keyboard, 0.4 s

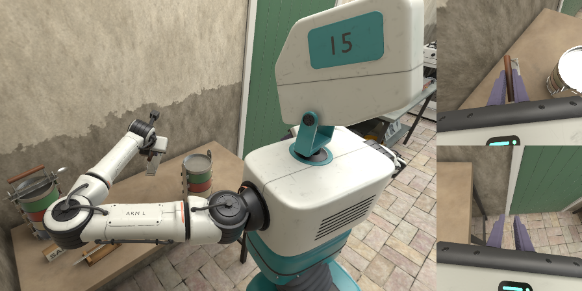R 352 677 1043, -30 75 59, 89 0 45, 22. L -243 576 781, -11 75 65, 98 18 -3, 15. Base. Camera 831, 1 57 82, 100 -2 0

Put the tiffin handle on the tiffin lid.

L> d60 r42 w18 e16 x14
